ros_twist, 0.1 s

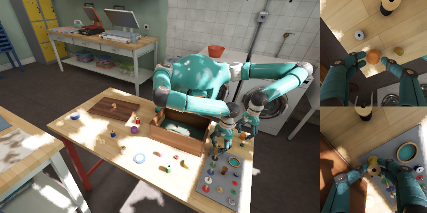R 487 13 45, 3 1 -100, 87 50 3, 18, tips 0 -19 145, 12 16 146, -12 16 146. L 397 208 37, 2 1 -100, -91 -42 -3, 34, tips 0 26 145, 12 -25 147, -12 -25 147. Base. Camera 986 -364 679, -81 11 -58, 11 99 3

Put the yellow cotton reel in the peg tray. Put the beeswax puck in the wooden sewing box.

right_twist: {linear: {x: 0.000, y: -0.002, z: -0.030}, angular: {x: 0.00, y: 0.00, z: 0.00}}
right_gripper: {position: 0.003}
right_thumb: {thumb_x: 0.000, thumb_y: 0.000, thumb_z: 0.000}
right_index: {index_x: 0.000, index_y: 0.000, index_z: 0.000}
right_middle: {middle_x: 0.000, middle_y: 0.000, middle_z: 0.000}
left_twist: {linear: {x: 0.000, y: 0.000, z: -0.019}, angular: {x: 0.00, y: 0.00, z: 0.00}}
left_gripper: {position: 0.035}
left_thumb: {thumb_x: 0.000, thumb_y: 0.000, thumb_z: 0.000}
left_index: {index_x: 0.000, index_y: 0.000, index_z: 0.000}
left_middle: {middle_x: 0.000, middle_y: 0.000, middle_z: 0.000}
cmd_vel: {linear: {x: 0.000, y: 0.000}, angular: {z: 0.00}}
